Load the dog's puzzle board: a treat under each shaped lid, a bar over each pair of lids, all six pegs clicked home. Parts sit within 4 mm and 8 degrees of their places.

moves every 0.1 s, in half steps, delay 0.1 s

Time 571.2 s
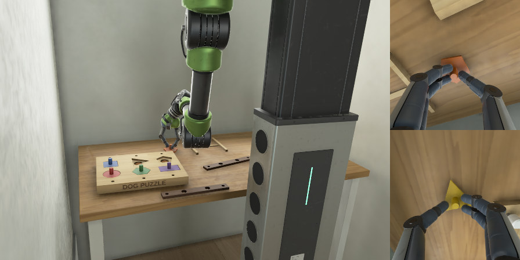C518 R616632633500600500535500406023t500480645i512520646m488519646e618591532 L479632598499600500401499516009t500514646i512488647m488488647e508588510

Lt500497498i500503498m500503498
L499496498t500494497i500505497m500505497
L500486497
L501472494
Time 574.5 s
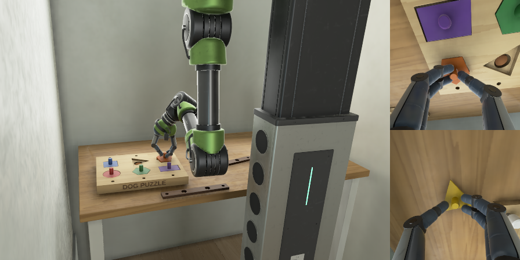C518 R616632633500600500535500406023t500480645i512520646m488519646e618591532 L476623549497599513400498493006t500512645i512490646m488489646e517591461

L496514508477500492500
L498508504484500495500
hold
hold
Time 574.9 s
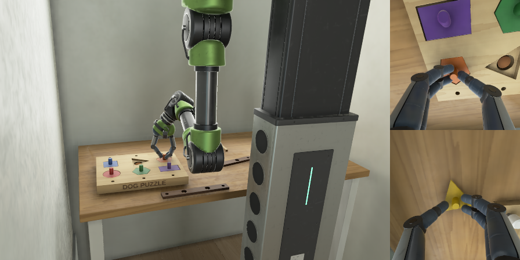C518 R616632634500600500535500406023t500480645i512520646m488519646e618591532 L476625550501600501400501494006t500512645i512490646m488489646e515592469

hold
hold
Rt500504500i500496500m500496500 Lt500496499i500503499m500503499
R499500498 Lt500499500i500501500m500501500
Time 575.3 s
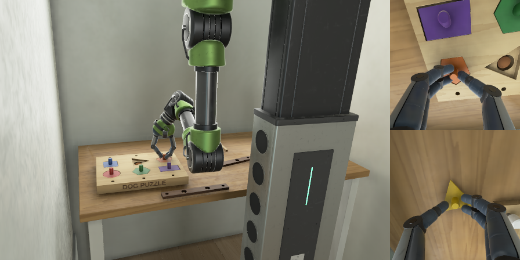C518 R616632633500600500535500406022t500480645i512520646m488519646e618591532 L476625550501600501400501494006t500513645i512490646m488489646e515592470

R499502498t500504500i500496500m500496500 L502496499t500501500i500499500m500499500
Rt500504500i500495500m500496500 L502490499t500502500i500498500m500498500
Rt500504500m500496500 L499480498t500503500i500496500m500496500
Rt500504500i500496500m500496500 L496468495t500504500i500496500m500496500
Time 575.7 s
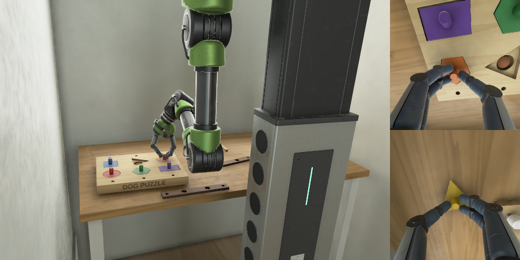C518 R616632633500600500535500406013t500485645i512515646m488514646e618591532 L476625550501600501400501493009t500514645i512488646m488488646e515592471

Rt500505500i500495500m500496500 L490456490i500496500m500496500
Rt500499500i500500501m500496500 L471446472i500496500m500497500
R502496499t500501500i500499500m500499500 L448442451
R502490499t500504498i500497498m500498499 L426450431t500501500m500498500
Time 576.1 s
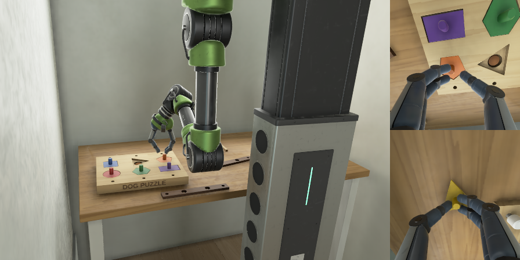C518 R616632633500600500535500406008t500486646i512513647m488511647e618591532 L474618548501600501400501494017t500518645i512484646m488484646e515592472

R499480498t500507497i500495497m500497498 L410460417500500503500
R492468493500498500500t500505498i500496498m500498499 L403474408
R480456487500494500500t500505499m500497499 L399484406
R455446474502484499500 L397490402
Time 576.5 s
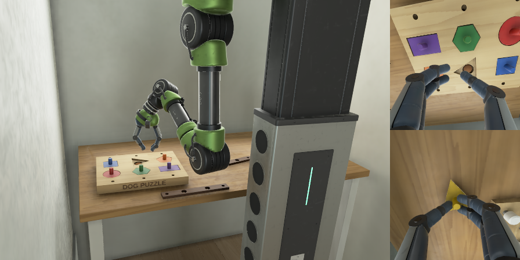C518 R615629633500600500535500406006t500488645i512512646m488511646e618591532 L459611535501600501400501494019t500519645i512482646m488482646e518592470

R430442460502476499500 L397496402
R405446446502468499500t500505498 L398502404
R389452438502464499500i500495499 L406506411
R381462431502460499500m500496499 L422510426498500504500
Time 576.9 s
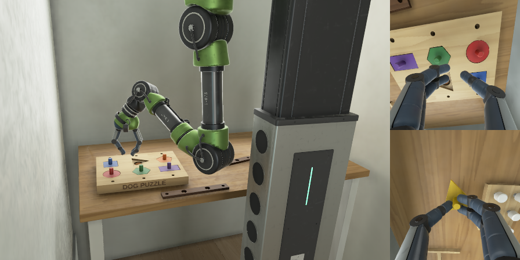C518 R604620627501600501548501412006t500488645i512512646m488511646e617591530 L443611520501600501400501494019t500519645i512482646m488482646e522592473

R377470429503460500500t500506497i500494498 L441514444
R376476428503458500500 L464516465
R376480428502458499500m500496498 L479514478
R376482428502458499500t500505498
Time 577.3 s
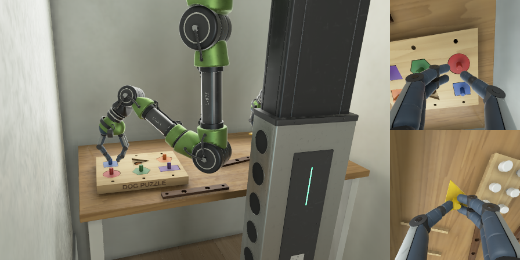C518 R583615616502600504566501425005t500489645i512512647m488511647e615592524 L433613511500600500400500494019t500519645i512482646m488482646e521592476

R376486428502458499500
R374488429502458499500
R374490429502458499500
R374490429502458499500 L502500499
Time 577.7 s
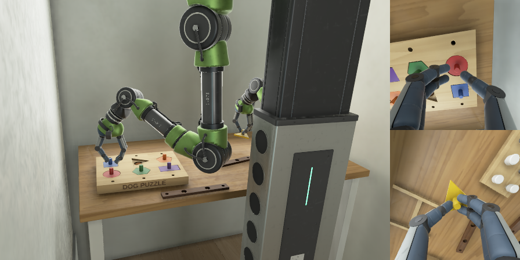C518 R563613605503600505582501443005t500489645i512512647m488511646e613592522 L432614510500600500400500494019t500519645i512482646m488482646e521592476

R375492426502458499500
R375494426500458497500
R373494427500460497500
R374496429500460497500
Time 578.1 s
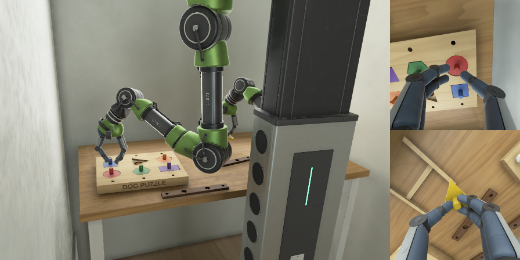C518 R542612593503600507593499464005t500489645i512512647m488511646e609592523 L432614510500600500400500494019t500519645i512482646m488482646e521592476

R374496429500458497500
R374496429500458497500
R373496427500458497500
R375498426500458497500
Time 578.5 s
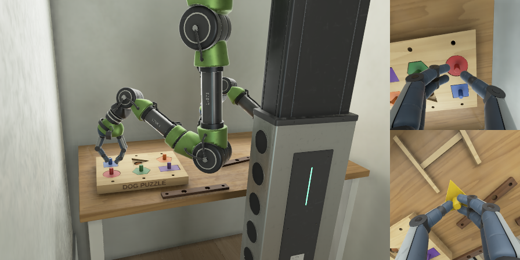C518 R522612582504600509599497486005t500489645i512512647m488511646e601591527 L432614510500600500400500494019t500519645i512482646m488482646e521592476

R375498426500458497500
R376500428500458497500 L504498499
R374500429500458497500
R376500428500458497500
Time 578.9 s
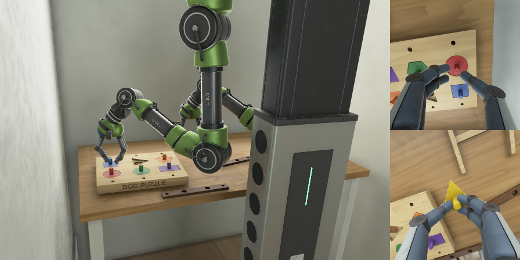C518 R501612571505599510599494510005t500489645i512512647m488511646e589587529 L432614510500600500400500494019t500519645i512482646m488482646e521592476

R376500428500458497500
R376502428500460497500
R377504429500460497500
R377506429502460496500
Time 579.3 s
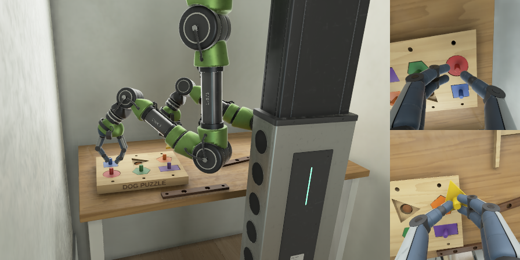C518 R480613559505599512594491532005t500489645i512512647m488511646e574581530 L433614511500600500400500494019t500519645i512482646m488482646e521592476

R377510429502458496500
R381514431502460496500
R389520435499462496500
R414526449499470498500
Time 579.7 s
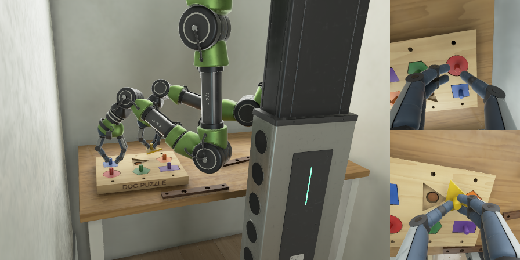C518 R460615548506599514584488553005t500489645i512512647m488511646e557569529 L433614511500600500400500494019t500519645i512482646m488482646e521592476

R442528466499480498500
R471526482
R490520493
R499514496
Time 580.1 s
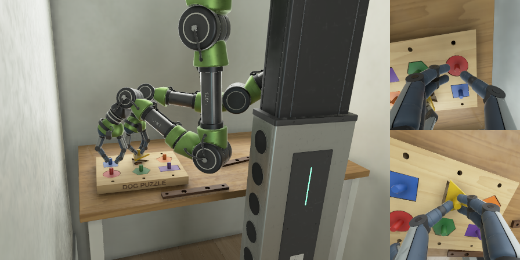C518 R450619543506599514577486562005t500489645i512512647m488511646e545558529 L432614511500600500400500494019t500519645i512482646m488482646e521592476

R502508499
R502504499
hold
hold
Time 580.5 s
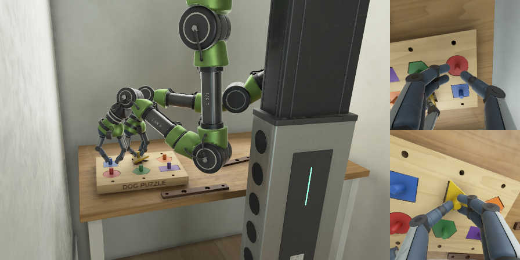C518 R450621543506599514577487562005t500489645i512512647m488511646e545557528 L433614511500600500400500494019t500519645i512482646m488482646e521592476

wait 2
R502498496504504499500
R502500493507506500500
R502504489506506498500
R502510489
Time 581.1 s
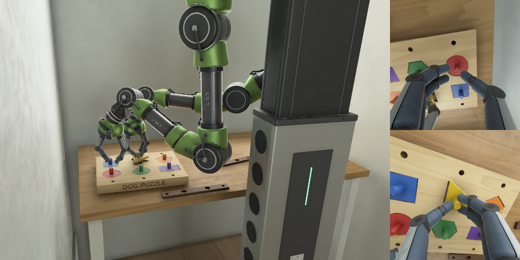C518 R450621542506599515578486561005t500489645i512512647m488511646e545557528 L433614511500600500400500494019t500519645i512482646m488482646e521592476

R500510487
R500508490498500501500
R502508496492500503500
R504510502485500504500
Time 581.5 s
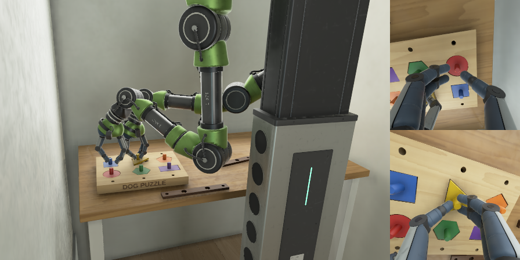C518 R449623541507598516579484559005t500489645i512512647m488511646e544557527 L433614510500600500400500494019t500519645i512482646m488482646e521592476

R506512508481500504500
R504510509482500503500
R504506505488500504500
hold
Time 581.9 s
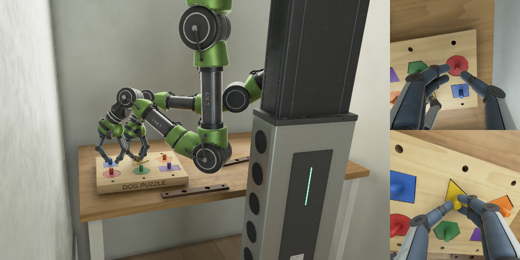C518 R450625541505600508579491560005t500489645i512512647m488511646e545557529 L433614511500600500400500494019t500519645i512482646m488482646e521592476

hold
hold
Lt500501500i500499500m500499500
Rt500502499i500497499m500498499 Lt500510500i500490500m500491500
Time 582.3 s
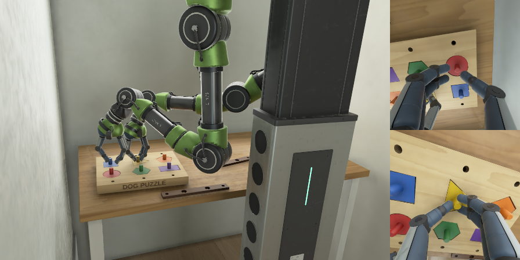C518 R450625541504600505579494561005t500489645i512512647m488511646e545557530 L433614510500600500400500494019t500519645i512482646m488482646e521592476

Rt500499500i500501500m500501500 Lt500511500i500489500m500489500
R502492499t500498500i500502500m500502500
R502484499t500497500i500503500m500503500
R504474502t500496500i500504500m500504500
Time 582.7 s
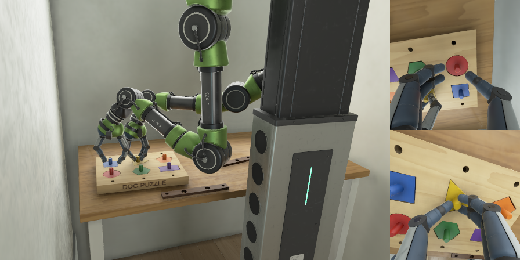C518 R450625542504600505579494561009t500487645i512514647m488512646e545557530 L433614511500600500400500494039t500529645i512472647m488472646e521592476

R509462506500502500500t500491500i500509500m500509500
R527458522500508500500t500485501i500514500m500515501 L509498508500502500500
R551460544500516500500 L517498522500506500500
R578472567501522502500m500509500 L527498540500510500500
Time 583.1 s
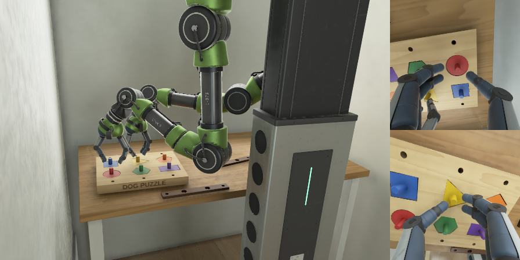C518 R451620544504600505581494559030t500476645i512524647m488522647e547559530 L433614511500600500400500494041t500530645i512471647m488471646e521592476

R597484580501528502500t500496500 L535498554500514500500
R608492584501530502500 L548498571500518500500
R614496585501532502500m500501500 L563498590500522500500
R617498583500532500500 L575500604500524500500
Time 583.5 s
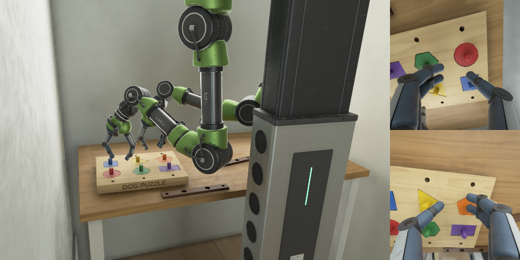C518 R466617556503600505589495546041t500470646i512529647m488528646e559570533 L439614521500600500400500502041t500530645i512471647m488471646e521592474

R620500580500532500500 L581500609502526499500
R622500576500532500500 L587500610502526499500
R624500572501532502500 L591498609502526499500
R626498568501532502500 L598498607502526499500
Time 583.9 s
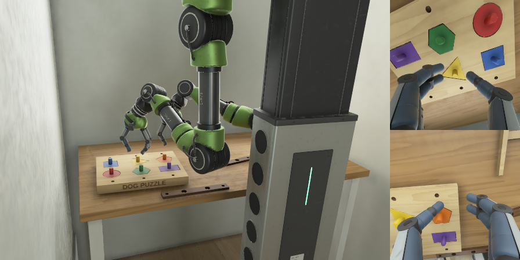C518 R485617569503600504596496529042t500470646i512529647m488529646e574580535 L452614538500600499401500516041t500530645i512471647m488471646e518592473

R626498565501532502500 L599500606502526499500
R628498561500532500500 L603500600502524499500
R630500557500534500500 L604500599502524499500
R632500553500534500500 L608500594502524499500
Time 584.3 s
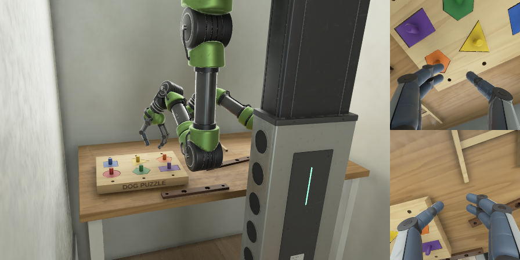C518 R508617581502600504600497509042t500470646i512529647m488529646e591587533 L470615557499600499405499532041t500530645i512471647m488471646e513593477

R634500549500534500500 L611500592502524499500
R636498545500532500500 L613500588502524499500
R637498543500532500500 L616500585502524499500
R636500538501534502500 L617502583502522499500
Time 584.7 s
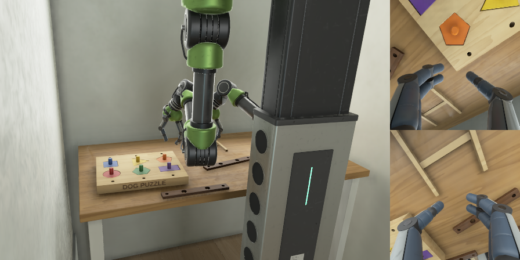C518 R528617588502600503600498493042t500470646i512529647m488529646e600590530 L485615570499600500410499543041t500530645i512471647m488471646e512593483

R638500534501534502500 L620502577500522497500
R637500530500534500500 L622502573500522497500
R639500526500534500500 L624502572500522497500
R640500523500534500500 L626502568502522499500
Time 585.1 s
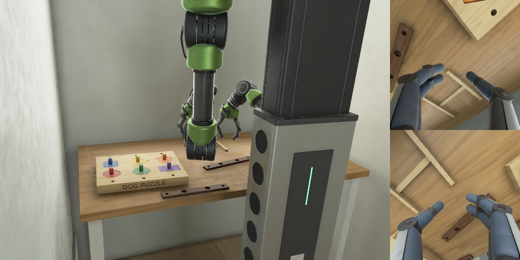C518 R550617594501600502596499474042t500470646i512529647m488529646e611592523 L505615583499600500416500554041t500530645i512471647m488471646e513592493

R642500519500536500500 L628504564502522499500
R641500515500536500500 L630504557502522499500
R640500510500536500500 L631504555502522499500
R640500507500536500500 L633504551502522499500
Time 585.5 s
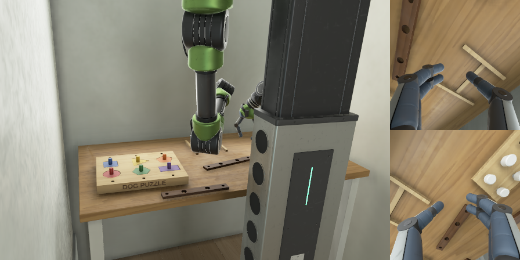C518 R573617598501600502589500455042t500470646i512529647m488529646e617593515 L525616594499600500423500564041t500530645i512471647m488471646e517590503

R641502502499538498500 L633506548502522499500
R642504499499538498500 L636506541500522497500
R641504495500540497500 L636508538500522497500
R641504492502540499500 L637510533500522497500
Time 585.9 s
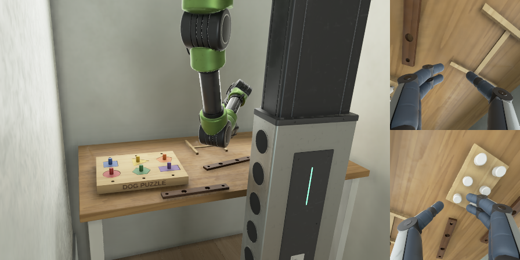C518 R599618598500600501576500435042t500470646i512529647m488529646e618592506 L550618603500600500433500574041t500530645i512471647m488471646e527585514

R640506487500540500500 L637512530502522499500
R640508483499540498500 L631514522500522500500
R640510480499542498500 L623516518500520500500
R630514477499542498500 L600518510502516499500
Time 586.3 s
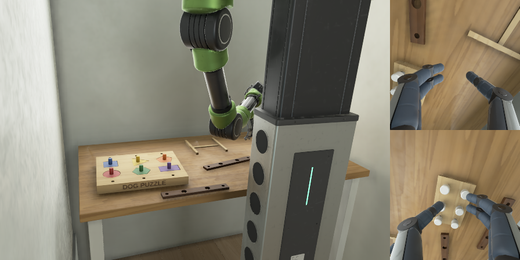C518 R619619597500600501562501421042t500470646i512529647m488529646e615592503 L570620607499600500441500581041t500530645i512471647m488471646e535581520

R619518476499538498500 L572518506502512499500
R596520478499532498500 L544516502
R570518483499524498500 L524512499
R542516489 L510510500
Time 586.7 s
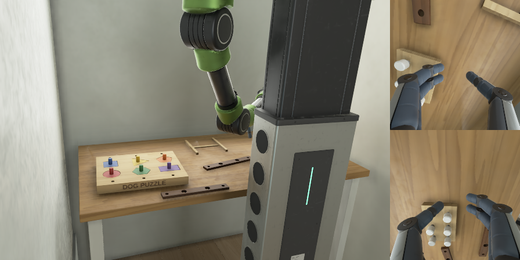C518 R637622593499600500544500410042t500470646i512529647m488529646e612592502 L581623608499600500446500584041t500530645i512471647m488471646e542577523

R522514493500508497500
R509510496
R505506496
hold
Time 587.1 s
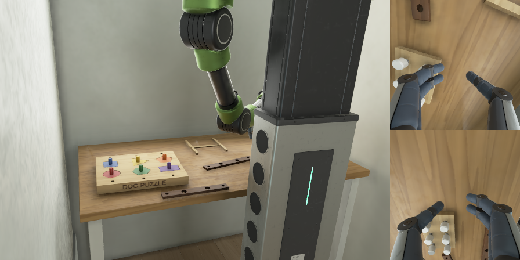C518 R642624592500600500540500408042t500470646i512529647m488529646e611592502 L582624609500600500447500584041t500530645i512471647m488471646e542577523

hold
hold
B499501500
B496507500
B489517500
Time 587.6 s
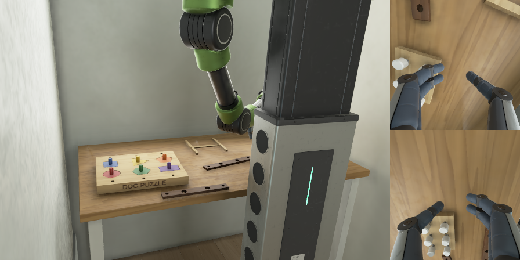C518 R642624592500600500539500408042t500470646i512529647m488529646e611592501 L582624608500600500446500584041t500530645i512471647m488471646e542577523

B482529500
B475539500
B470547500
B467551501
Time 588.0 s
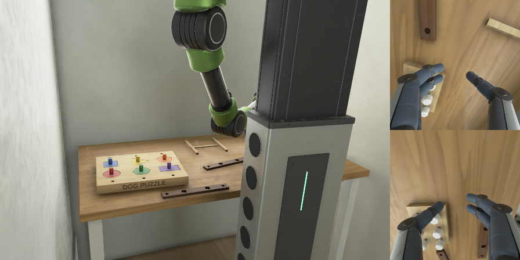C518 R634624582500600500539500408042t500470646i512529647m488529646e602592491 L574624599499600500447500584041t500530645i512471647m488471646e533577513

B467553501
L503500500 B468552500
B470548500
B474541500
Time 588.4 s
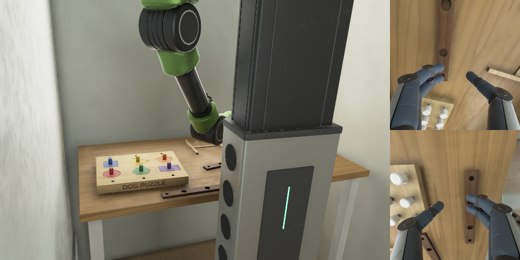C518 R616624561500600500540500408042t500470646i512529647m488529646e585592471 L556624578500600500446500584041t500530645i512471647m488471646e516577493

B479532500
B486522500
B493510500
hold
